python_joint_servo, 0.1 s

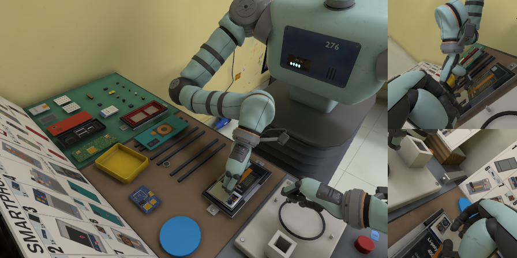R joints 58 25 -58 119 52 -120 110, 462 11 31, 11 2 -99, 98 17 11, 8, tips 14 25 90, 15 54 91, 5 36 63. L joints 33 59 -23 116 125 -62 -32, 437 135 80, 2 -44 -90, -15 89 -44, 0, tips 18 -37 67, 15 -38 104, 5 -37 62. Torso joints 163. Base. Camera 804 197 537, -56 -52 -64, -69 73 1
right.servo_j([1.009, 0.437, -1.015, 2.076, 0.910, -2.097, 1.924])
right.gripper.move(0.008)
right.move_thumb(0.014, 0.025, 0.090)
right.move_index(0.015, 0.054, 0.091)
right.move_middle(0.005, 0.036, 0.063)
left.servo_j([0.571, 1.038, -0.406, 2.022, 2.175, -1.078, -0.555])
left.gripper.move(0.000)
left.move_thumb(0.018, -0.037, 0.067)
left.move_index(0.015, -0.038, 0.104)
left.move_middle(0.005, -0.037, 0.062)
torso.move(0.163)
base.move(0.000, 0.000, 0.000)

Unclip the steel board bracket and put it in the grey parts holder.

right.servo_j([0.989, 0.373, -1.024, 2.021, 0.880, -2.163, 2.002])
right.gripper.move(0.007)
right.move_index(0.015, 0.054, 0.092)
right.move_middle(0.004, 0.036, 0.063)
left.servo_j([0.572, 1.037, -0.407, 2.021, 2.174, -1.078, -0.555])
left.move_index(0.014, -0.039, 0.105)
left.move_middle(0.005, -0.037, 0.063)
